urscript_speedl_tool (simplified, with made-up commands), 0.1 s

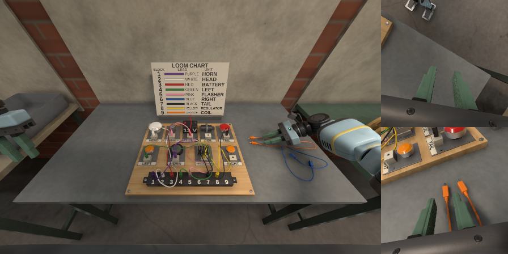R 381 495 414, -78 61 12, 15 1 99, 28. L -472 311 202, 9 96 -27, -95 1 -30, 28. Base. Head 0 45. Camera 543, 0 70 71, 100 0 0

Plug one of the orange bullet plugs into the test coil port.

right: speedl(in_tool([0.006, -0.001, 0.122, -0.15, 0.01, 0.13]), a=5)
right: rq_move(190)
left: speedl(in_tool([0.000, 0.000, 0.000, 0.00, 0.00, 0.00]), a=5)
left: rq_move(190)
set_base([0.000, 0.000, 0.00])
set_head([0.00, 0.00])
